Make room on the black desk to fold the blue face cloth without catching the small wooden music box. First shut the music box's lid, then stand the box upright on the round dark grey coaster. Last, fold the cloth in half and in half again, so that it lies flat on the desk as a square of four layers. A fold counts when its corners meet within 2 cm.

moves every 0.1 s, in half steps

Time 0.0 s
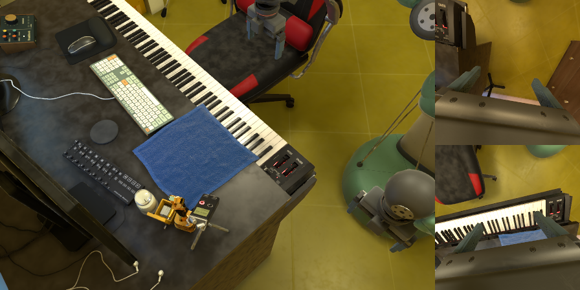C560 R525695447500600500564500423110e583634560 L577702304500600500564500423110e682665236

R503496501 L503498501
Re481524497
Re475550502
Re471564504
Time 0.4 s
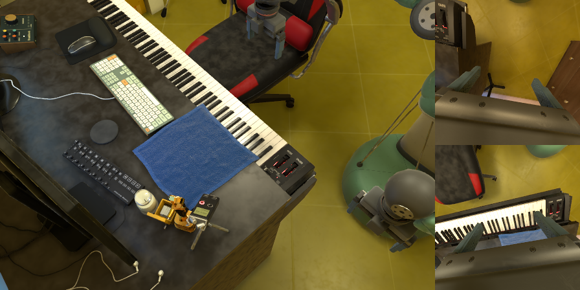C560 R525694447500600500564500423110e582637561 L577702304500600500564500423110e681665236

Re470566502
Re469566499 L504496498
Re471564498
Re470566496
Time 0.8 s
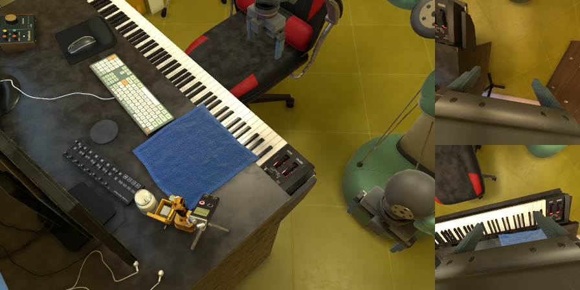C560 R525694448500600500564500423110e578648562 L577702304500600500564500423110e682665236

Re474558496
Re475552494
R504498500e474552490
Re476546491
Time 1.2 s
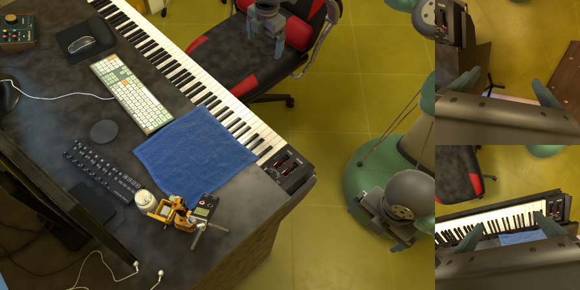C560 R525695447500600500564500423110e575657562 L577702304500600500564500423110e682665236

Re478542490
Re481538491
hold
Re483530492
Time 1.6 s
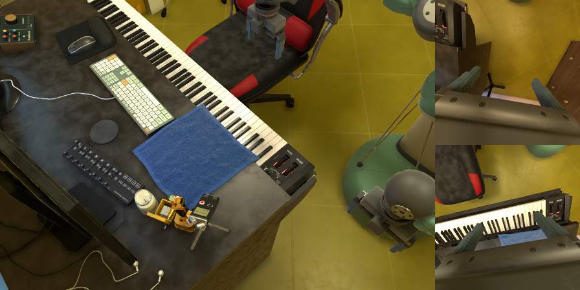C560 R525695448500600500564500423110e574662562 L577702304500600500564500423110e682665236

Re480536489
hold
Re484522489
hold
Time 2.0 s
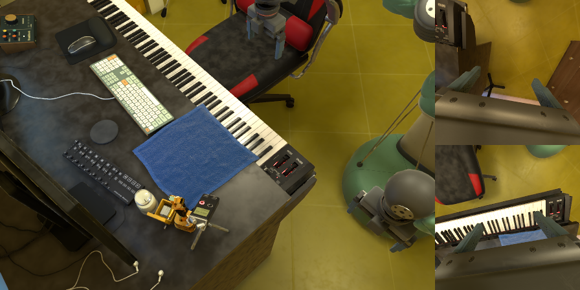C560 R525695447500600500564500423110e573666561 L577702304500600500564500423110e682665236

Re484522489
hold
Re485520491
hold
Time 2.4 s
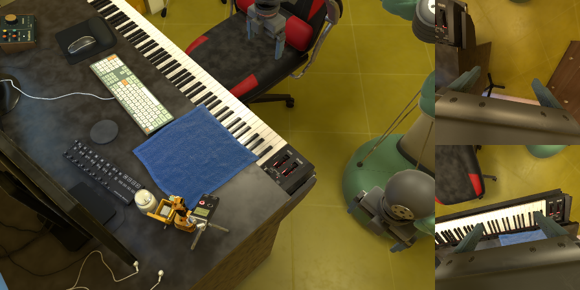C560 R525695447500600500564500423110e572669561 L577702304500600500564500423110e682665236

Re485520491
hold
hold
hold
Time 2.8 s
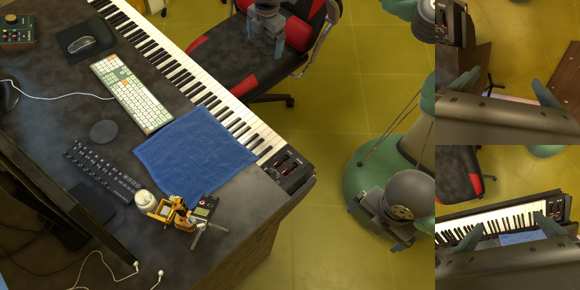C560 R525695448500600500564500423110e571671561 L577702304500600500564500423110e682665236

Re488514492
hold
R502496499
Re488512492 Le492504501
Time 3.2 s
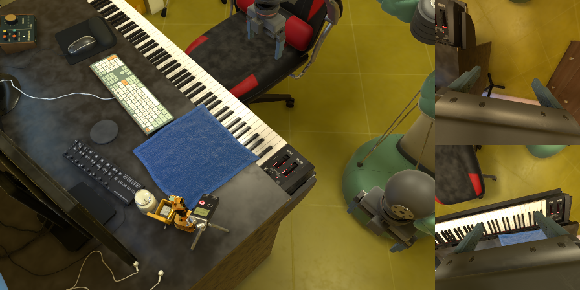C560 R525695448500600500564500423110e571673560 L577702304500600500564500423110e682665236

hold
hold
hold
Re490512491 Le492504501
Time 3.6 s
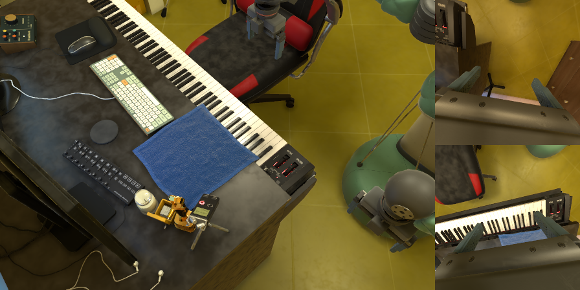C560 R525695447500600500564500423110e570674560 L577702304500600500564500423110e682665236

hold
hold
hold
Re490510491 Le492504501
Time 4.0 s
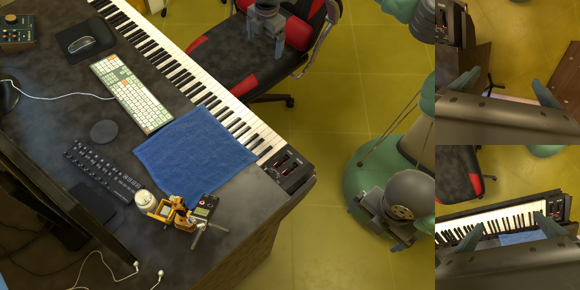C560 R525695448500600500564500423110e570675560 L577702304500600500564500423110e682665236

hold
R502496499500500500475
R495498489500496500500
R486502473498488501500
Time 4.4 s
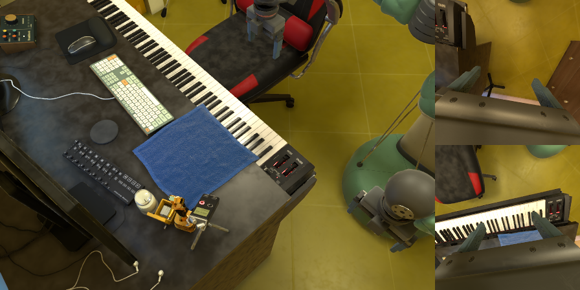C560 R524695446500600500565500424087e569677559 L577702304500600500564500423110e682665236

R471506454496478500500
R460510439493470499500e448490453
R453512429493464499500e445484446 Le493500503
R452512427492464501500e444484444 Le493502503
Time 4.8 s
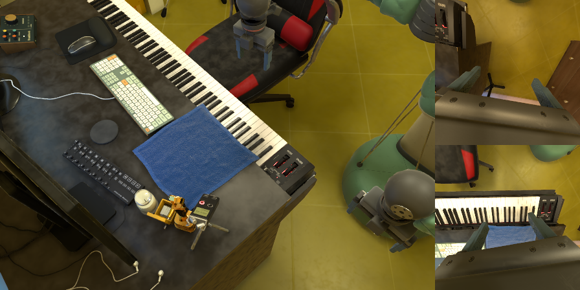C560 R514698433502600495581495441085e559675551 L577702304500600500564500423110e682665236

R450510426492464501500e446484437
R450510426491464500500e445488435
R451508425491464500500
R451512425491462500500
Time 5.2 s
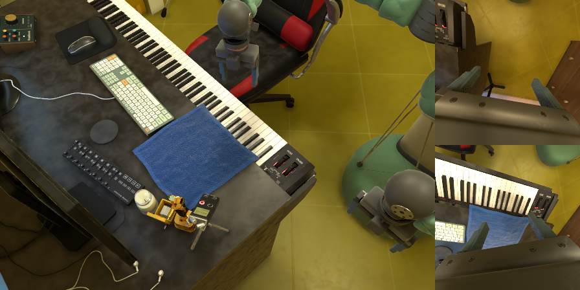C560 R503701417505599490594492466085e549672538 L577702304500600500564500423110e682665236

R452512427492464501500
R452510427492464501500
R451510425492464501500
R452510427493464499500
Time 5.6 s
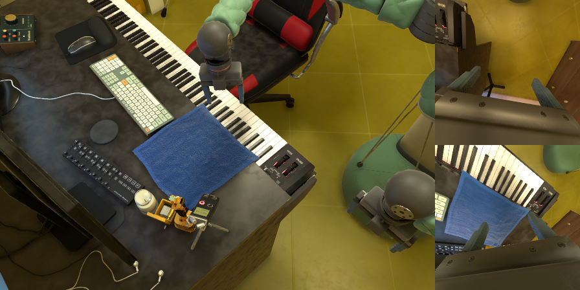C560 R492704401509599486599490493085e539671524 L577702304500600500564500423110e682665236

R451512425493464499500
R452512427492464501500e459498418
R452512427492464501500e462498414
R452510427491464500500e462502410
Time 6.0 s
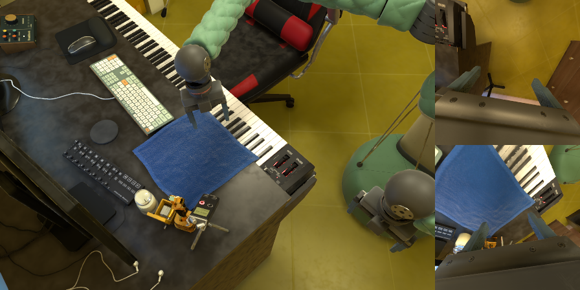C560 R481708385514598484597490520085e531670508 L577703304500600500564500423110e682665236

R452510427491464500500e466504408
R452510427492464501500e465504402
R451510430492464501500e470512399
R452510427491464500500e473508394
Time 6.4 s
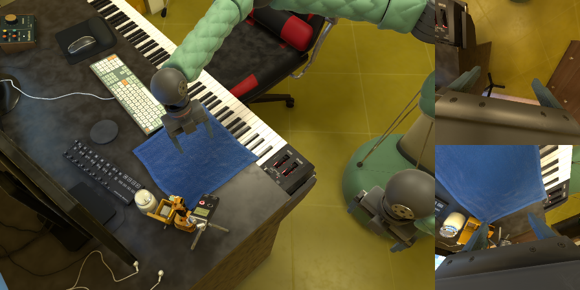C560 R470711370519597483588491547085e524670490 L577702304500600500564500423110e682664236

R453514429494464501500
R452508427494464501500
R452510427492464501500
R451512430492464501500
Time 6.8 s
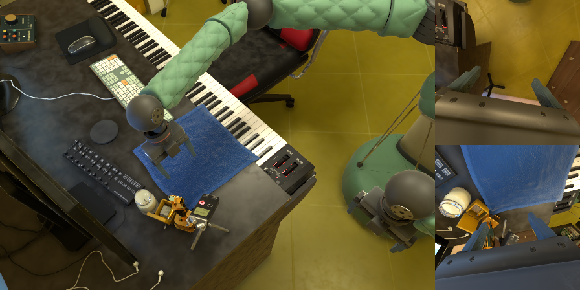C560 R459714354525595483572494569085e520673469 L577702304500600500564500423110e682665236

R451512430492464501500e494506365
R453510429491464500500
R454508431494466501500
R455512434494466501500
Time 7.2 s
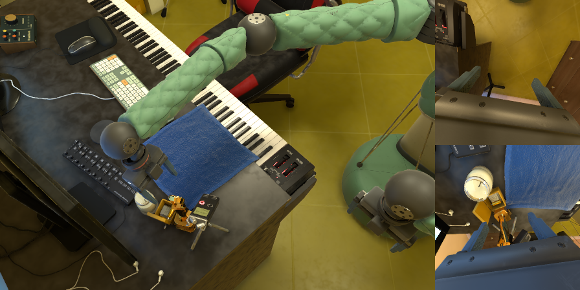C560 R448717339530594485551497586085e520673442 L577702304500600500564500423110e682664236

R464508444494472501500
R477504462496480502500
R488500483499490503500
R498496496
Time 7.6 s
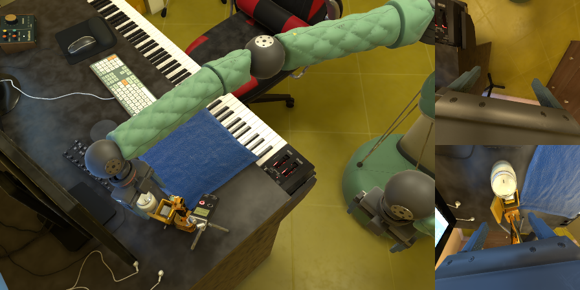C560 R442719332532594487540500592085e524673420 L577702304500600500564500423110e681664236

hold
R507496501
L502498499
R511512500
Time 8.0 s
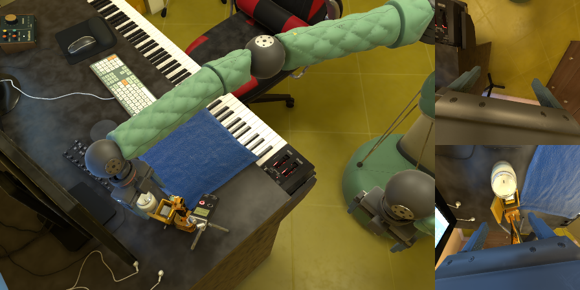C560 R442719331531594487540500592085e524673420 L577702304500600500564500423110e682664236

R513532499
R518546507
R523544518498498501500e495530518
R524532535e490520537
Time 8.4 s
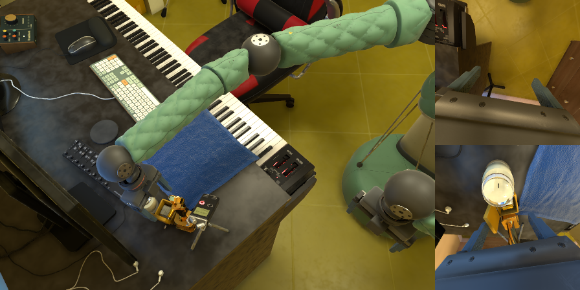C560 R446729334531594487539500592085e522678427 L577702304500600500564500423110e681664236

R527514545
R525508550
R522514545
R518526536
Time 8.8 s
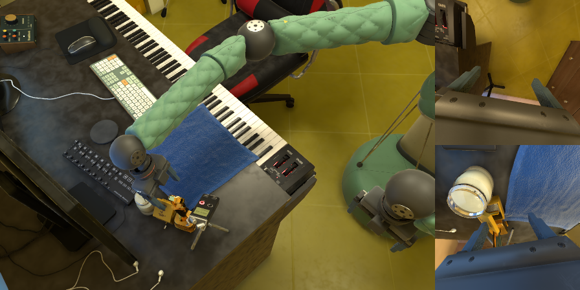C560 R450733343531594486539501592085e520680443 L577702304500600500564500423110e682665236

R512530523
R509524511 L502498499
R505518506
R503506503
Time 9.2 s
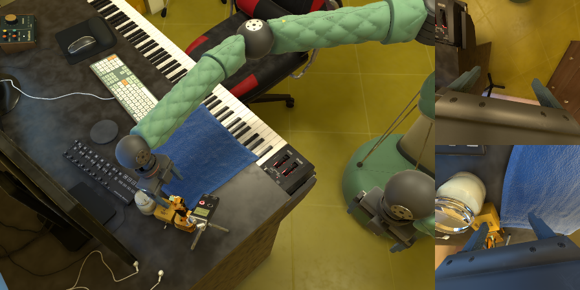C560 R451738346531594486539501592085e520683448 L577702304500600500564500423110e682665236

hold
hold
hold
R501486493
R496474482
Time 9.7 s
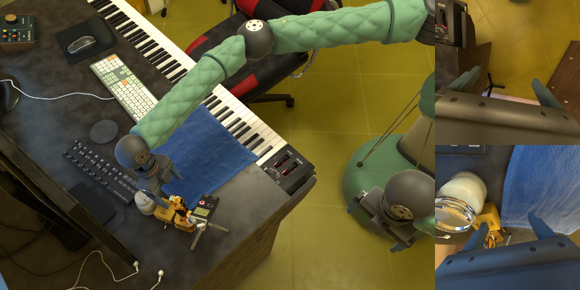C560 R451736345531594486539501592085e520683448 L577702304500600500564500423110e681665236

R491474465
R484484455
R483500451
R485510461
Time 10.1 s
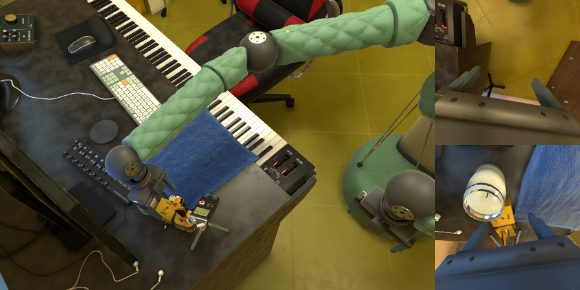C560 R447735335532594486539500592085e521682434 L577702304500600500564500423110e682665236

R492522477e516508418
R499528494e511512445
R503528501e509520457
R504526500e509526457 L503498501
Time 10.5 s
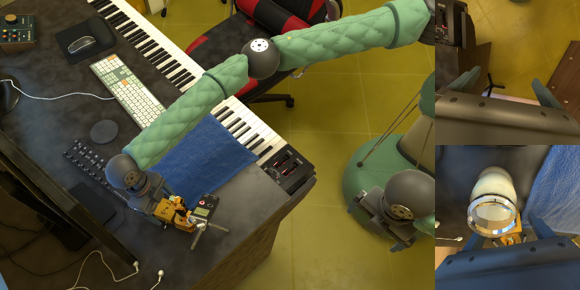C560 R445742334532594486539500592085e522684428 L577702304500600500564500423110e681665236

R505512498e510520458
hold
hold
L504496500
